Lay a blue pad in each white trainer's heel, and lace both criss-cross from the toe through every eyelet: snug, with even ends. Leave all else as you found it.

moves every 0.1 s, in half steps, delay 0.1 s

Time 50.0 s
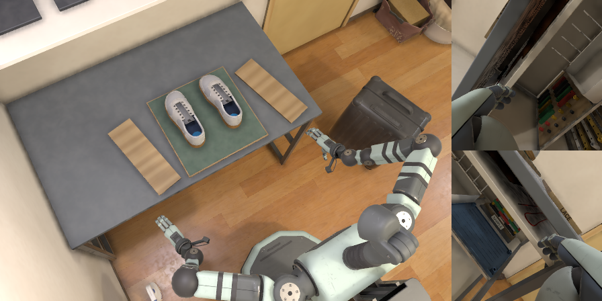C569 R626894402485597521443475578080t512469589i518610590m503611591r490611588e696801368 L470905312473592529563539433081t513531589i517390590m504389591r490389588e492807257

L494508498505494504500
L498502499
hold
hold
R494502495505502504500 L497496495498498499500
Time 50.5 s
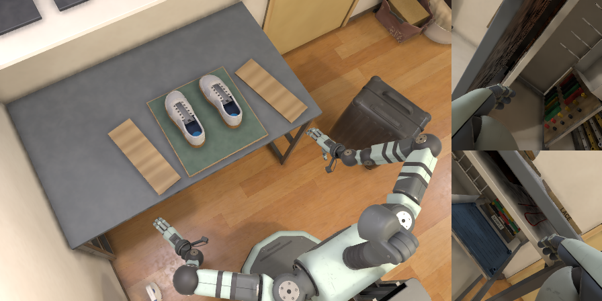C569 R626894402485597521443475578080t512469589i518610590m503611591r490611588e696801368 L469906312470591530565542437081t513531589i517390590m504389591r490389588e493811259

R484506492512504507500 L491492492497496497500
R469514487520506514500 L482488488497492497500
R457520486527508517500 L477484484497490495500
R450526482530510520500 L474484481497488495500
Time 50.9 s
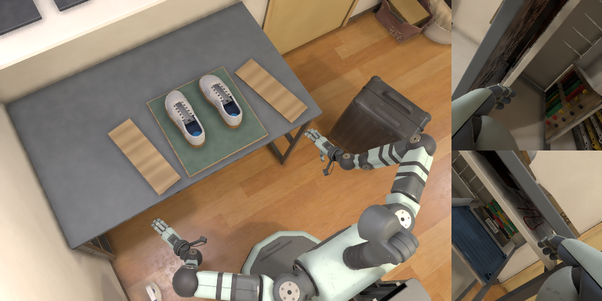C569 R623895402481594528446466577080t512469589i518610590m503611591r490611588e692806370 L467905311470591527568541438081t513531589i517390590m504389591r490389588e492809257

R447524482532512521500 L473484480497488495500
R451522490527512520500e428614490 L473484480497488495500
R455518504523510516500e453592479 L473482483497488495500
R467508522515506510500e480550483 L473482483497488495500
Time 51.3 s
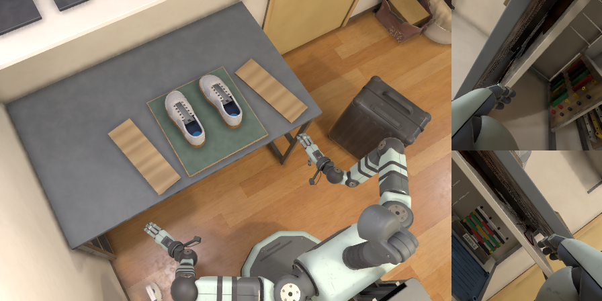C569 R612900399473583548458445572080t512469589i518610590m503611591r490611588e675828372 L461902307472593523574536443081t513531589i517390590m504389591r490389588e492804251

R474502535e491510498 L474482481495488493500
R478498542e495490506 L474482481495488493500
R478498542 L474482481495488496500
R480498540 L474484481495488496500
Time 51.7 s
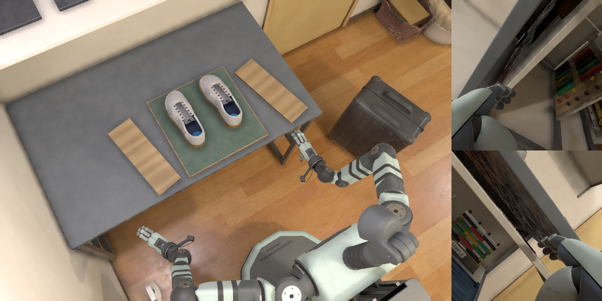C569 R606902405471579554462438569080t512469589i518610590m503611591r490611588e672833371 L456900304474595518580531448081t513531589i517390590m504389591r490389588e492801245

R480498540 L473484483497488495500
R478498542 L477486487497490495500
R478498539 L486488491497494497500
R478498539 L495494493
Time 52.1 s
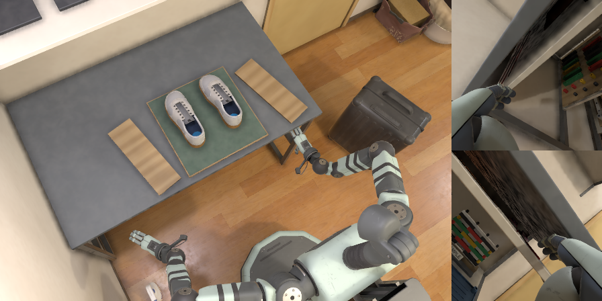C569 R601902415471579554462438569080t512469589i518610590m503610591r490611588e670831372 L449896300477596513585526455081t513531589i517390590m504389591r490389588e492799241

R478500539
R483502533
R489506522
R498510506
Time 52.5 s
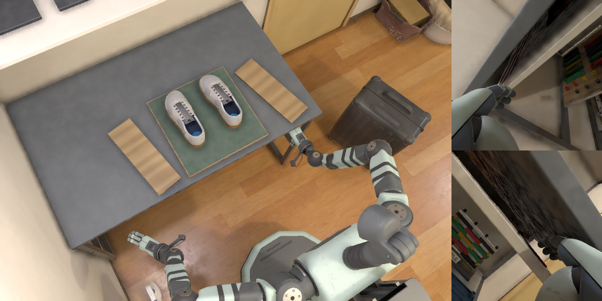C569 R596902423471579554462438569080t512469589i518610590m503610591r490611588e666830373 L448896299477597512586526456081t513531589i517390590m504389591r490389588e493798241

R505512494
R512508482
R516502474
R517498470
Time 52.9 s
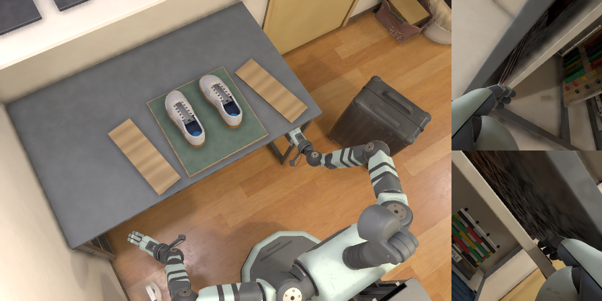C569 R597904422471579554462438569080t512469589i518610590m503610591r490611588e666832373 L448896299477597512586526456081t513531589i517390590m504389591r490389588e493798241

R517498470e514506496
R519498471
R520500470
R518500468
